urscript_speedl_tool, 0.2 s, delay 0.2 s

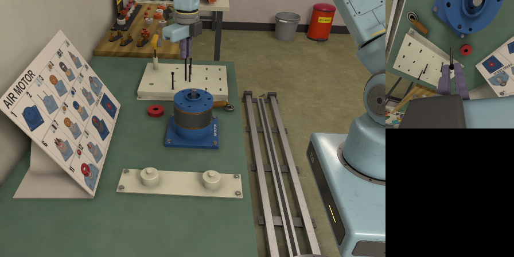R -10 387 917, 0 100 0, -64 0 -77, 8. Base. Camera 574, 1 58 81, 100 -2 0

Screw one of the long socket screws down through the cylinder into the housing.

speedl(in_tool([0.098, 0.198, -0.057, -0.01, 0.03, -0.70]), a=5)
rq_move(255)
set_base([0.000, 0.000, 0.00])
